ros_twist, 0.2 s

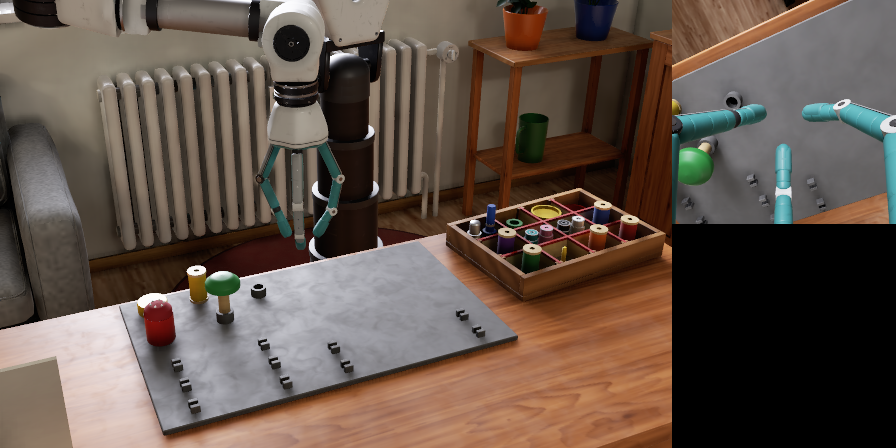R 436 -336 950, 1 0 -100, 87 50 1, 37, tips 0 -25 200, 22 13 199, -22 12 199. Base. Camera 1405 -830 1534, -77 44 -46, 50 87 -1

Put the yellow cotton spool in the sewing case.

twist: {linear: {x: -0.100, y: -0.221, z: 0.002}, angular: {x: 0.00, y: 0.00, z: 0.00}}
gripper: {position: 0.037}
thumb: {thumb_x: 0.000, thumb_y: 0.000, thumb_z: 0.000}
index: {index_x: 0.000, index_y: 0.000, index_z: 0.000}
middle: {middle_x: 0.000, middle_y: 0.000, middle_z: 0.000}
cmd_vel: {linear: {x: 0.000, y: 0.000}, angular: {z: 0.00}}
